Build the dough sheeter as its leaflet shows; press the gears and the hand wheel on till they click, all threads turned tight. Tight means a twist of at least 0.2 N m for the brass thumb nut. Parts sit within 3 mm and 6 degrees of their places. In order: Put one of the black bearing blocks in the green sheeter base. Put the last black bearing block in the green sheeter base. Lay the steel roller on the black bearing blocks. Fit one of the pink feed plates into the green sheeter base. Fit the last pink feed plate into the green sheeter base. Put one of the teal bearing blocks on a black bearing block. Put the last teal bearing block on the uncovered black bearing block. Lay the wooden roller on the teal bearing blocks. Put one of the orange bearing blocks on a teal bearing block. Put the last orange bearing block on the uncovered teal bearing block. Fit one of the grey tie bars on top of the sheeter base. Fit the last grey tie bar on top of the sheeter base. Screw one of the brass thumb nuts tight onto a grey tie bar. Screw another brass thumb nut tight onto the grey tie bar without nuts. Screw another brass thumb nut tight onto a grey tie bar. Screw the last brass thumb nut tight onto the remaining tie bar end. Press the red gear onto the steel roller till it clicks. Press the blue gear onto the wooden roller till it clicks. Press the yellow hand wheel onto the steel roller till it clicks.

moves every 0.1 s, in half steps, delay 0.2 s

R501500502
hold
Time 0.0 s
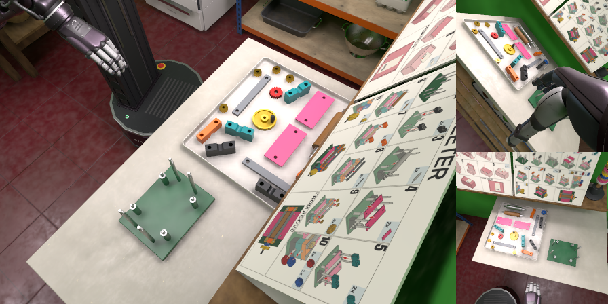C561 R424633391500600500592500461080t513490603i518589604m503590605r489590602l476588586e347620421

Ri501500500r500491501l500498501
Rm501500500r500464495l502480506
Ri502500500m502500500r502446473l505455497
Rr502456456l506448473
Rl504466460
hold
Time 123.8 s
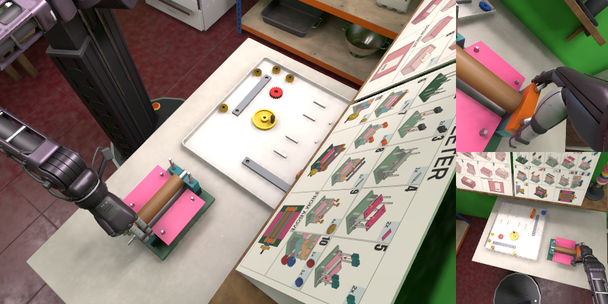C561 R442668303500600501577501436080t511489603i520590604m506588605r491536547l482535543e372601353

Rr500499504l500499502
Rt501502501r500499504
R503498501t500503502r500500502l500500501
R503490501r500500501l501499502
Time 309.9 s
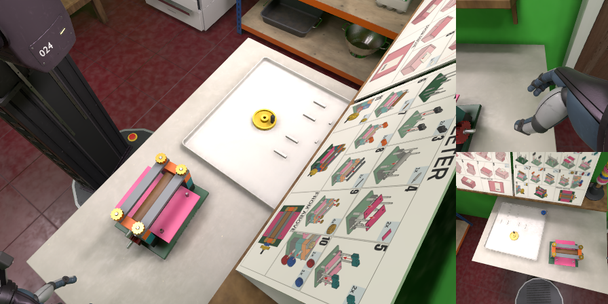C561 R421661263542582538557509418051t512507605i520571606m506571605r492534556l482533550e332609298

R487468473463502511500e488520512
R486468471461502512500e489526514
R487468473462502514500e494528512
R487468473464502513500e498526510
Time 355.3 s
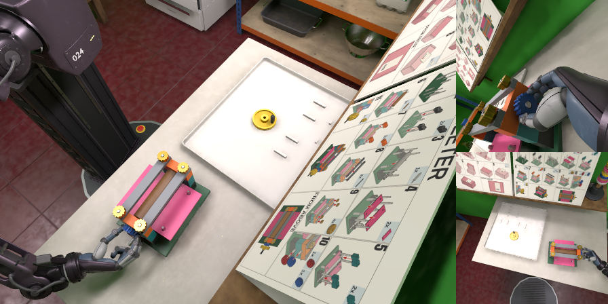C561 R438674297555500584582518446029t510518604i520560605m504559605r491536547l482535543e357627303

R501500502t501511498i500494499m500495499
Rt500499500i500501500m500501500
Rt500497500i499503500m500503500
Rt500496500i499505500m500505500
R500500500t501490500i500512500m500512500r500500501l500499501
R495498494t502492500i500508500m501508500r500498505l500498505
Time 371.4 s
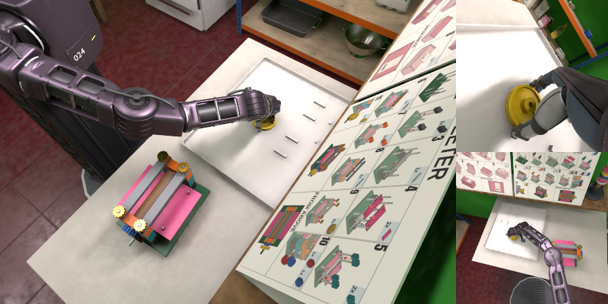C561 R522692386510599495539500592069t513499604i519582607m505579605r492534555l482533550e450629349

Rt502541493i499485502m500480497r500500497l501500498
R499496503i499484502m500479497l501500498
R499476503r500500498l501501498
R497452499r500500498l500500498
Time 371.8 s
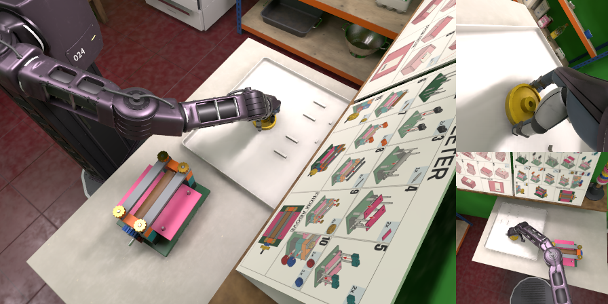C561 R522691386510599496539500592065t512502605i520581607m505579605r492534553l483533548e450629349

R487434486503508505500m500478497r500500498l500500498
R473430471504516513500
R460432455507524519500r500500498l500500498
R454438447510526522500
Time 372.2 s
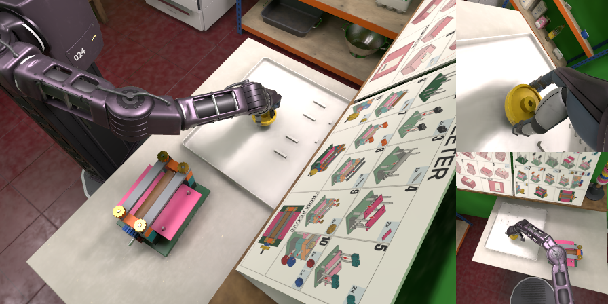C561 R520681384506600496544501590065t512502605i520580607m505579605r492534550l482533545e448621342

R450444442511530523500
R449444440513530523500r499501499l500501499
R449444440513530523500
R449444440515530522500
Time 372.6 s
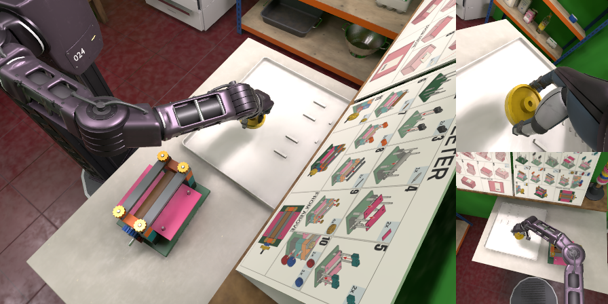C561 R510669372491599504561502579065t512502605i520580607m505579605r492534549l482533544e440611328

R447446441515530522500
R446446439517530521500r500501499l500501499
R449446440519530520500
R449448440520530519500
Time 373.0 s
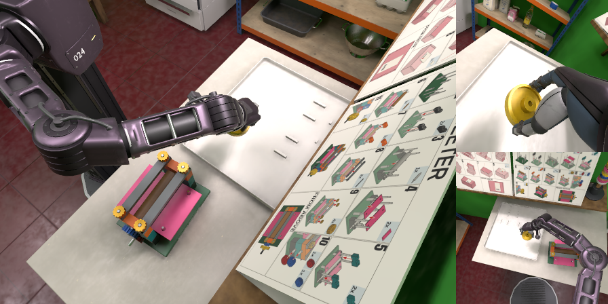C561 R497657359478595520578504563065t512502605i520580607m505579605r491535548l482534543e429605317

R447454441519530517500
R446462439519530517500
R446468439520530515500
R446474439522530514500
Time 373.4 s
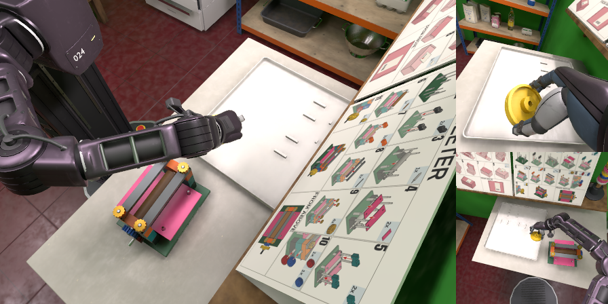C561 R487648347473588539589507546065t512502605i520580607m505579605r491535547l482535543e415603308

R445480442522530514500
R444486440523530511500
R444492440522530509500
R444496438525530510500
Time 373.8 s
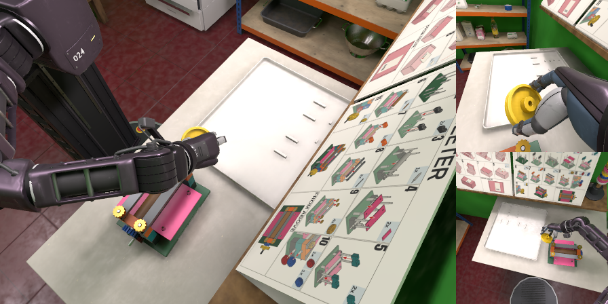C561 R478644336476580555595508530065t512502605i520580607m505579605r491535547l482535543e400604301

R445498442524528508500
R445500442526530507500e425512492
R445502442525530506500e425508496
R444502440524530504500
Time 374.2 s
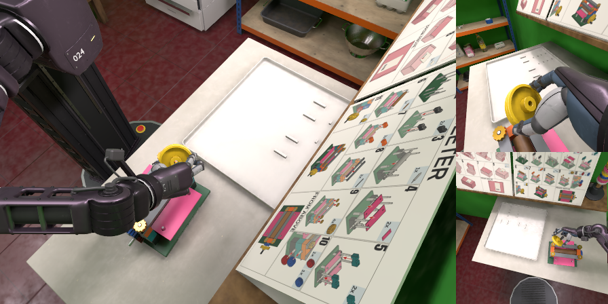C561 R467643324485567572599510511065t512502605i520580607m505579605r491535547l482535543e385607299

R444502440524530504500
R442502439526530503500
R443502441525530501500
R443504443526530499500
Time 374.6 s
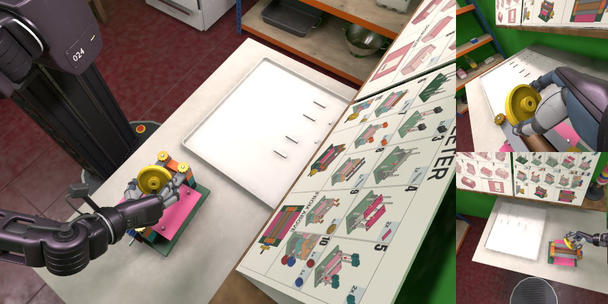C561 R456643312501553585599513491065t512502605i520580607m505579605r491535547l482535543e370610299

R443510443525530497500
R443518443525530497500
R443532443525530497500
R444548445524530495500t504539493r500501499
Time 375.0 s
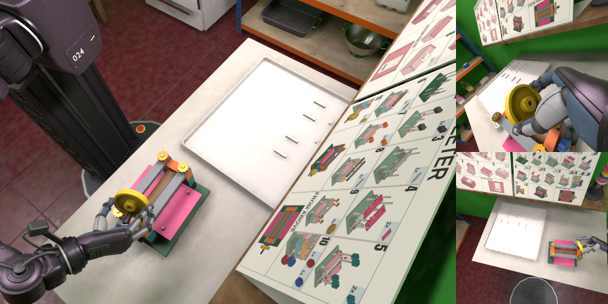C561 R445645300520537591595514473065t512502605i520580607m505579605r491535547l482535543e359613301

R448570447522528494500
R453588454520524495500
R462602463517520494500
R470608470513518496500
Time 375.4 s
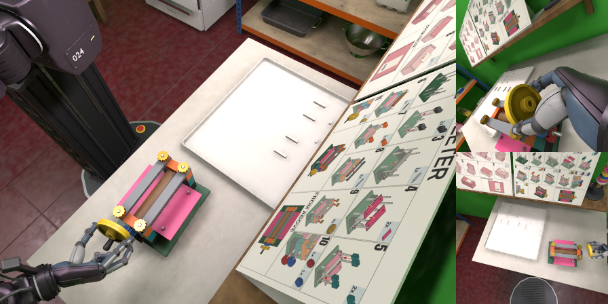C561 R435657289539521590589516458065t513502605i520580607m505579605r492536547l482535542e356615302

R477610476511516495500
R482602486511514495500
R501572511507510497500e531554505
R517536534e500522504
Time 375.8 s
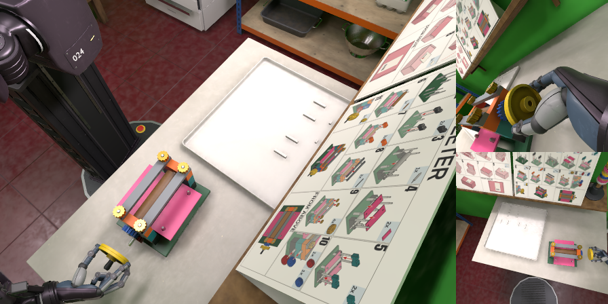C561 R430679283549512586585517449065t513502605i520580607m505579605r492536547l482535542e368625300

R518510533
hold
hold
R501498502
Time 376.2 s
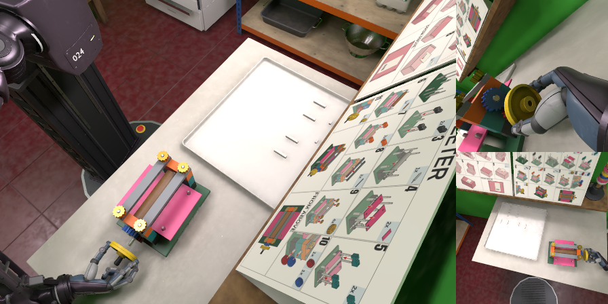C561 R432684288551510585584518448065t513502605i520580607m505579605r492536547l482535542e368628301

Rt501539493m500479497
hold
hold
hold
R502500499
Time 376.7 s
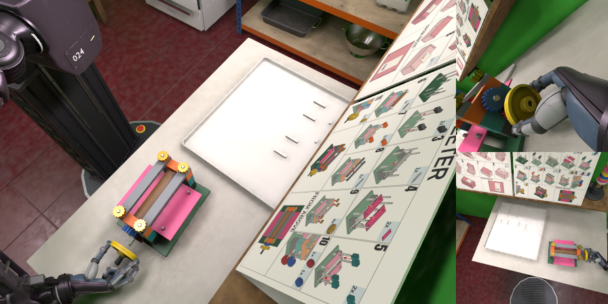C561 R432684288551510585584518448065t512502605i520580607m505579605r492536547l482535542e368628301

hold
hold
hold
R504498509508504494500
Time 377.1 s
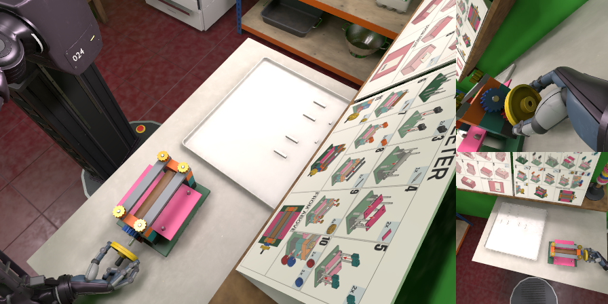C561 R432684288551511585584518448065t512502605i520580607m505579605r492536547l482535542e368628301

R510498515515506490500
R512500521512504492500
R511500519
R510498520
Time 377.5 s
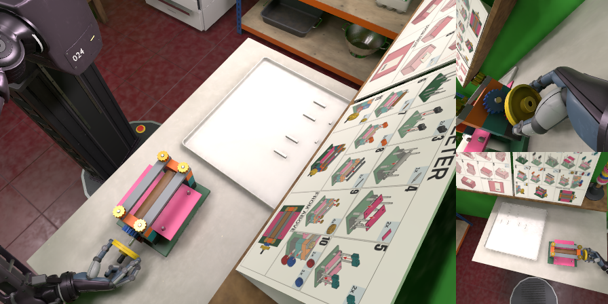C561 R434684290554502584583517447065t512502605i520580607m505579605r492536547l482535542e369630301

R510498522
R513498523
R512498521
R511498519t504539493i498485501
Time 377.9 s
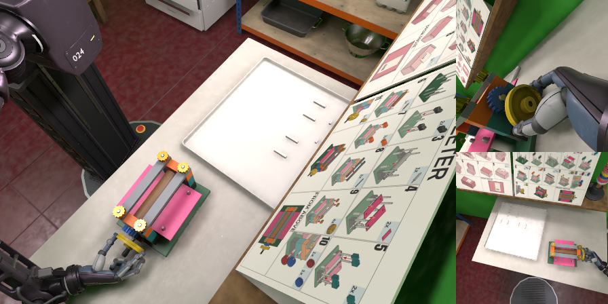C561 R436684294554502584583517447065t511502605i520580607m505579605r492536547l482535542e368629301

R511498519
R513498523
R515498526
R515498526
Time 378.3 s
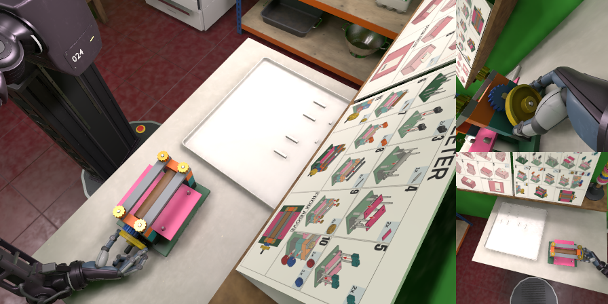C561 R437684295554502584582517446065t511501605i519580607m505579605r492536547l482535542e367628301

R513498523t504540493i499485502m499480498
R507498514
R501498506
R496498497
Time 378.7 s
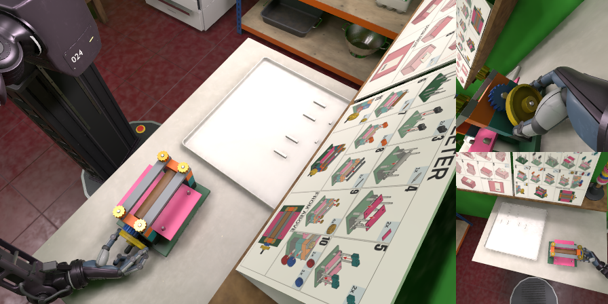C561 R437684295555502584582517446065t511501604i520580607m505578605r492536547l482535542e367628301

R494498492
R494498492
hold
hold
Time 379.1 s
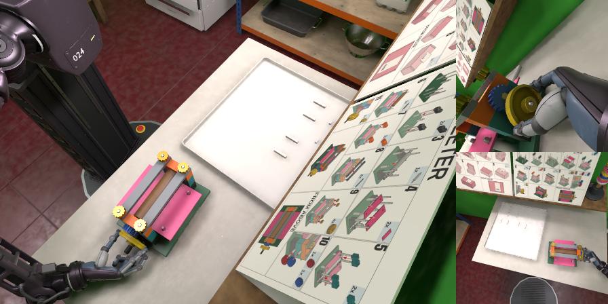C561 R436684294554502584583517447065t511502605i519580607m504579605r492536547l482535542e368629301

hold
Rt502521499i500493501m500489499
Rt500499500i500501500m500499500
Rt500498500i500502500m500502500
Rt500496500m500504500
Rt501491499i500503499m500508500r500500501l500500501
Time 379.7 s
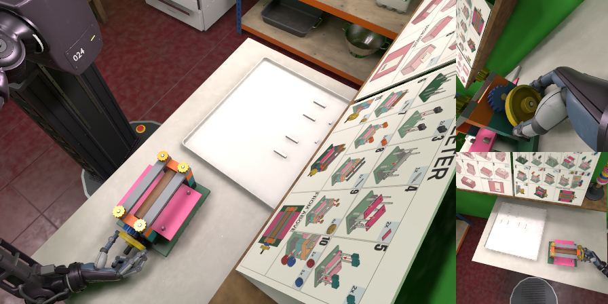C561 R436684294554502584583517447069t511499604i519581607m504581605r492536547l482535542e368629301

Ri500506498m501507500r500498505l500498504
Ri501508498m501504500r500499504l500499503
Rt501499500r500498504l501499505
Rr500499504
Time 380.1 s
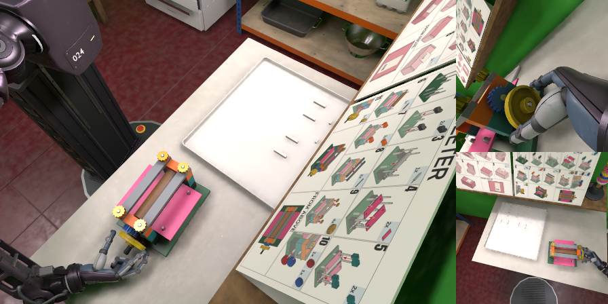C561 R436684293554502584583517447080t512491603i519584606m505588606r492534550l482533545e368629301

Ri500503499r500499504l501499503
R495500494i499500500r500500503
R485500478i500499500l500500501
R475496463i500499500l500500501
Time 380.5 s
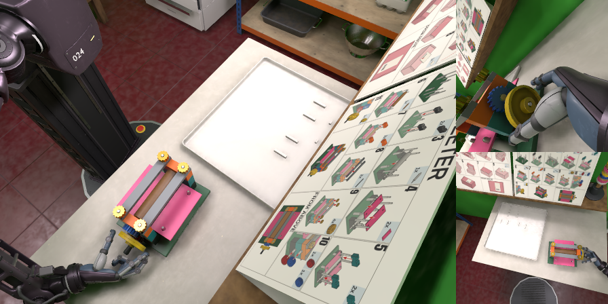C561 R435684292554502584583517447080t512491604i520588605m505588606r492533555l482533549e368629301

R470492452
R474470459
R484438477
R494412492
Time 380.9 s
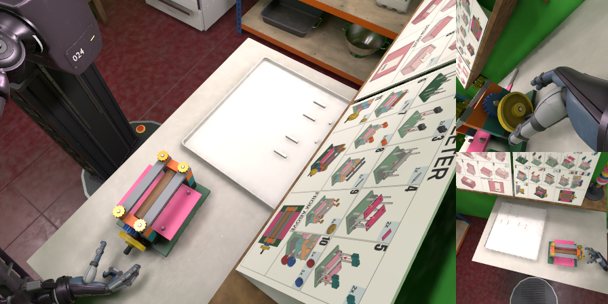C561 R430682284553502584583517447080t512491604i520587605m505588606r492534555l482533550e369630301

R500406500
R502414504
R502430504
R502454504
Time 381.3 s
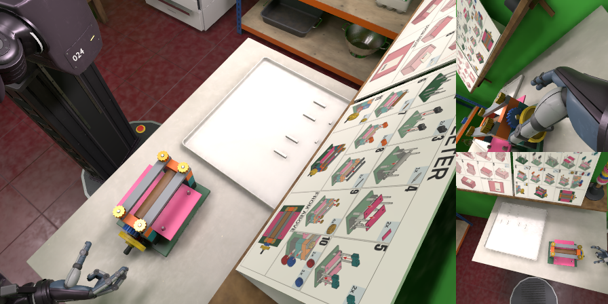C561 R430663283554502584583517447080t512491604i520587605m505588606r492534555l482533550e358619302

R501478502
R501492502
hold
hold
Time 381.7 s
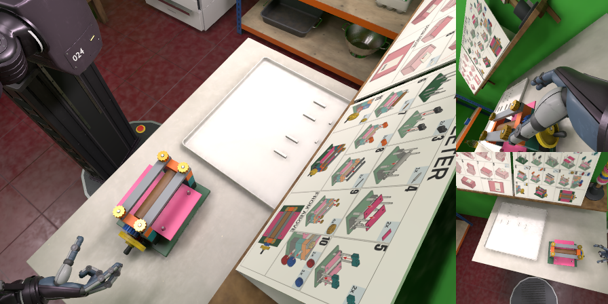C561 R430658283554502584583517447080t512491604i520587605m505588606r492534555l482533550e355616302

hold
hold
hold
hold
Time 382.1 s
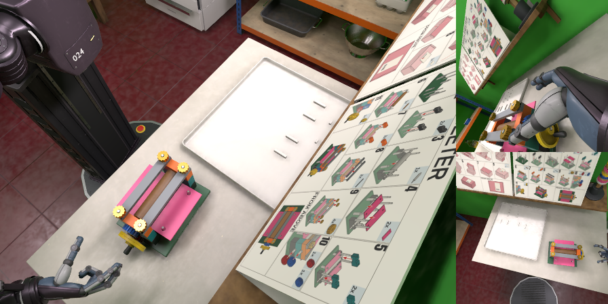C561 R430658283554502584583517447080t512491604i520587605m505588606r492534555l482533550e355616302

hold
hold
hold
hold
